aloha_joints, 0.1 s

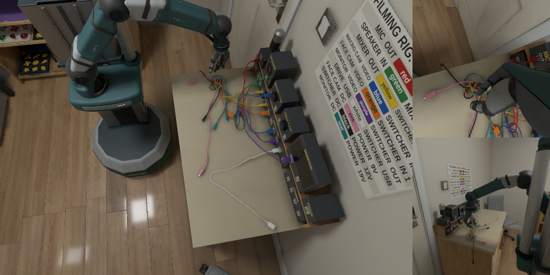R joints -90 32 83 59 -30, 68 535 119, 30 -44 -85, -39 75 -53, 7, tips 15 31 124, 16 62 125, 6 44 74. Torso joints 506. Base. Camera 737 352 996, -37 10 -92, 17 98 4
[-1.563, 0.565, 1.456, 1.022, -0.525, 0.07, 0.015, 0.031, 0.124, 0.016, 0.062, 0.125, 0.006, 0.044, 0.074, 0.506, 0.000, 0.000, 0.000]

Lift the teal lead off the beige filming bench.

[-1.555, 0.552, 1.490, 0.951, -0.467, 0.07, 0.015, 0.031, 0.125, 0.015, 0.062, 0.125, 0.006, 0.044, 0.074, 0.506, 0.000, 0.000, 0.000]
